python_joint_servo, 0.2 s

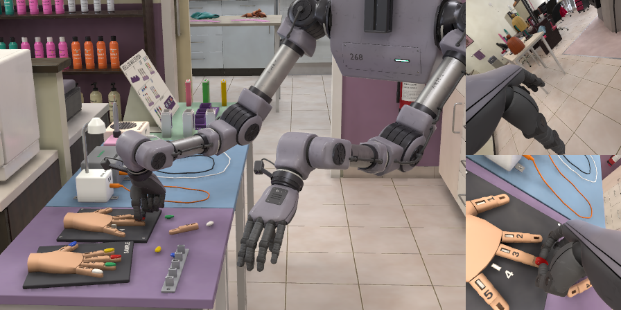R joints 26 21 65 9 -111 151, 464 -490 22, 27 9 -96, -91 -30 -28, 1, tips 15 34 108, 22 55 110, 5 44 69, -11 41 62, -27 38 56. L joints 33 -17 74 159 63 -168, 675 18 139, 14 -4 -99, -99 -11 -14, 96, tips 15 12 123, 26 -105 124, 5 -106 125, -16 -106 122, -40 -102 103. Torso joints 498. Base. Camera 1729 705 739, -78 -55 -30, -57 82 -2
right.servo_j([0.452, 0.363, 1.135, 0.156, -1.932, 2.636])
right.gripper.move(0.001)
right.move_thumb(0.015, 0.034, 0.108)
right.move_index(0.022, 0.055, 0.110)
right.move_middle(0.005, 0.044, 0.069)
right.move_ring(-0.011, 0.041, 0.062)
right.move_little(-0.027, 0.038, 0.056)
left.servo_j([0.576, -0.291, 1.283, 2.782, 1.093, -2.925])
left.gripper.move(0.096)
left.move_thumb(0.015, 0.012, 0.123)
left.move_index(0.026, -0.105, 0.124)
left.move_middle(0.005, -0.106, 0.125)
left.move_ring(-0.016, -0.106, 0.122)
left.move_little(-0.040, -0.102, 0.103)
torso.move(0.498)
base.move(0.000, 0.000, 0.000)

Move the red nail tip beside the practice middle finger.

right.servo_j([0.468, 0.357, 1.127, 0.137, -1.958, 2.630])
right.gripper.move(0.000)
right.move_thumb(0.017, 0.040, 0.106)
right.move_index(0.021, 0.052, 0.109)
right.move_ring(-0.011, 0.041, 0.061)
right.move_little(-0.028, 0.039, 0.055)
left.servo_j([0.576, -0.290, 1.282, 2.782, 1.092, -2.925])
